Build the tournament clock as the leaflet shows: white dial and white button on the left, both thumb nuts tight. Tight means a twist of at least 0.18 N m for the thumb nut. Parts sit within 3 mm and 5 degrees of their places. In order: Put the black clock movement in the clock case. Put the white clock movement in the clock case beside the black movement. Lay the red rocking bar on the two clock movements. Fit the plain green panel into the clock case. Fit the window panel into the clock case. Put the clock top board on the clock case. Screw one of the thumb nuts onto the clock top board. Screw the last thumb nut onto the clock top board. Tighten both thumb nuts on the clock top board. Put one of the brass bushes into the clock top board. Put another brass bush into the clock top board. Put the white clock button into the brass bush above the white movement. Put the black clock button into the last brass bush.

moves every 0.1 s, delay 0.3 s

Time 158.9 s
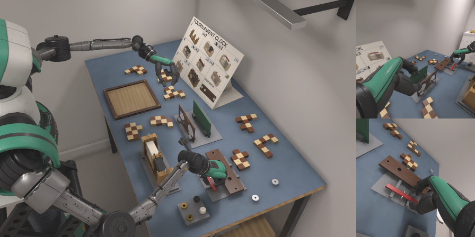C544 R534760436500600500592500539021t515530624i523565625m506566625r490540566l479540559e459706359 L492721536520578440403526501022t515472624i524435625m507434625r490460566l478462560e379685547

Ri500503501
hold
Rt500503500i500499500m500498500
Rt500505500i500495500m500496500
Rt500505500
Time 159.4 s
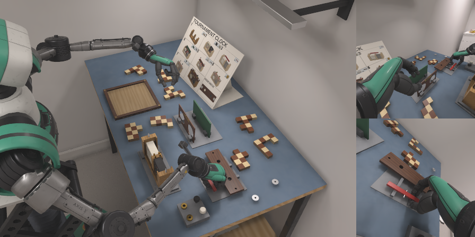C544 R534763436500600500592500539022t515528624i523565625m506566625r490540566l479539560e459707359 L492721536520578440403526501022t515472624i524435625m507434625r490460566l478462560e379685547

Rt500504500i500495500m500496500
Rt500504500i500495500m500496500
Rt500504500i500495500m500496500
Rt500499500i500499500m500496500
Rt500503499i500498499m500499500
Rt501509497i499496498m500498498r500500498l500500498
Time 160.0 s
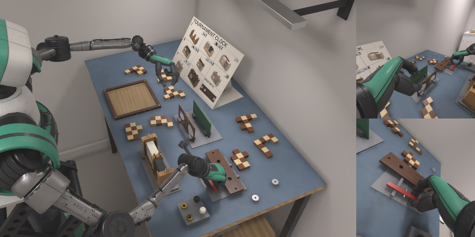C544 R534763436500600500592500539011t515534624i524559626m506560625r490540566l479539560e459707359 L492721536520578440403526501022t515472624i524435625m507434625r490460566l478462560e379685547

Rt502515495i499493498m499496498r500500497
Rt502515495i499493498m499495498r500500497l501500497
Rm500494498r500500497
Ri498492497m500494497r500500497l501501498
Rr500500497l500500498
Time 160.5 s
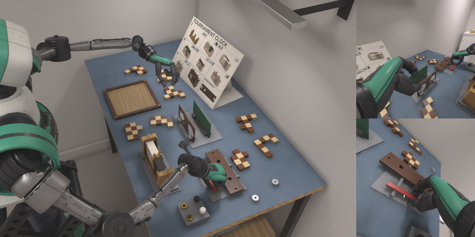C544 R534763436500600500592500539008t515535624i524558625m506559625r490540564l479539558e459707359 L492721536520578440403526501022t515472624i524435625m507434625r490460566l478462560e379685547

Rt501513496r500500497l500500498
R499498500
R499491500r500501497l500501498
R499482500
R492473504
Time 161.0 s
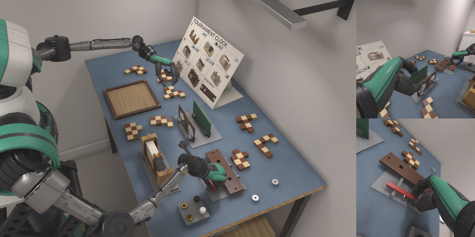C544 R534763436500600500592500539007t515536624i523557625m506558625r490540560l479540555e459707359 L492721536520578440403526501022t515472624i524435625m507434625r490460566l478462560e379685547

R482468508r499501499l500501498
R473467512
R466469515
R462470516r500501499e501496497
R461470514
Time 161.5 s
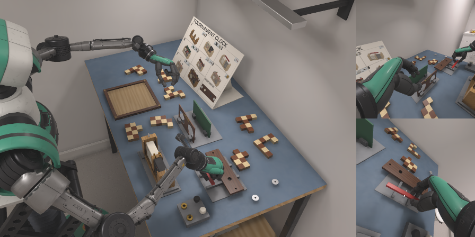C544 R530753438500600500592500539007t515535624i523557625m506558625r490541557l478541552e459705357 L492721536520578440403526501022t515472624i524435625m507434625r490460566l478462560e379685547

R460472513
R456478513
R453487512
R451496510
R454502508
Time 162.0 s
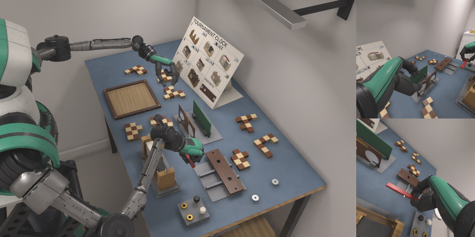C544 R511736445501600500592499539007t515536624i523557625m506558625r490542556l478542551e459704355 L492721536520578440403526501022t515472624i524435625m507434625r490460566l478462560e379685547

R460505506
R476510503499499500500
R491515501
R499511501
R499504500500500501500
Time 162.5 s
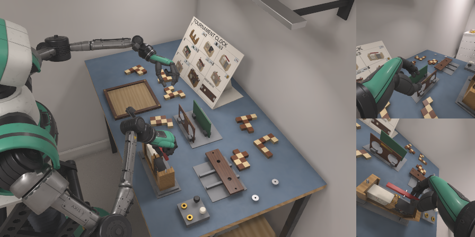C544 R487734450501600501592499539007t515536624i523557625m506558625r490542556l478542551e456709357 L492721536520578440403526501022t515472624i524435625m507434625r490460566l478462560e379685547

R499500500
hold
hold
hold
hold
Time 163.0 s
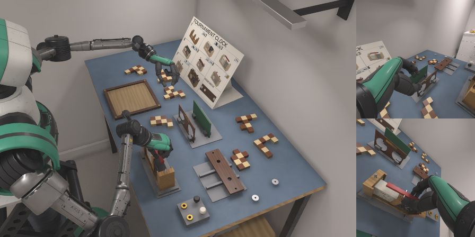C544 R485738450500600500592500539007t515535624i523557625m506558625r490542556l478542551e455710357 L492721536520578440403526501022t515472624i524435625m507434625r490460566l478462560e379685547

R500502500501501500500
R500504499502502501500
R500505499503502501500
R500504499503502501500
R500505499502501501500
R500505500
R500505500
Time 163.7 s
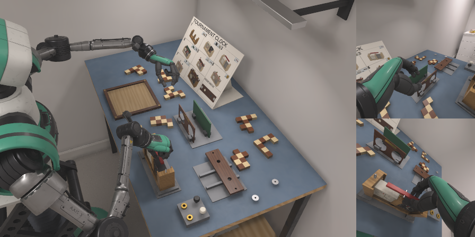C544 R485740450499600502593500537007t515535624i523557625m506558625r490542556l478542551e454711356 L492721536520578440403526501022t515472624i524435625m507434625r490460566l478462560e379685547

R500504500
hold
hold
R499500500
Re502498499
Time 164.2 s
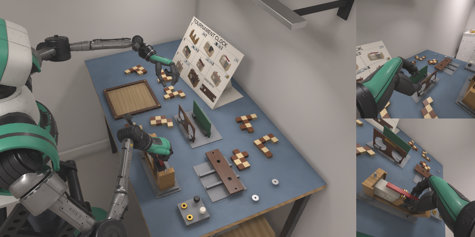C544 R485742450498600504593500537007t515535624i523557625m506558625r490542556l478542551e453712355 L492721536520578440403526501022t515472624i524435625m507434625r490460566l478462560e379685547

hold
hold
hold
R500502500
R500505500501500500500
